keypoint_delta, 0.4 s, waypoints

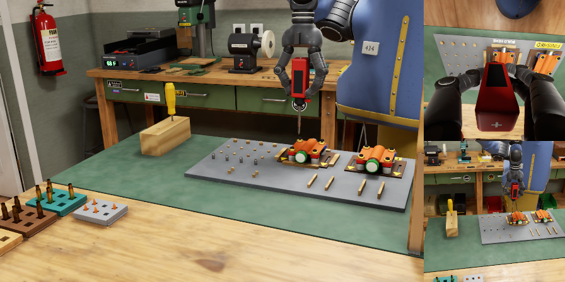R 227 313 1264, -6 99 -12, 89 0 -46, 36, tips 0 -28 177, 15 30 178, -15 30 178. Camera 515, -2 34 94, 100 6 0

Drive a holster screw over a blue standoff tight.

R497502497518500492491499506t500521492i500483494m500484495
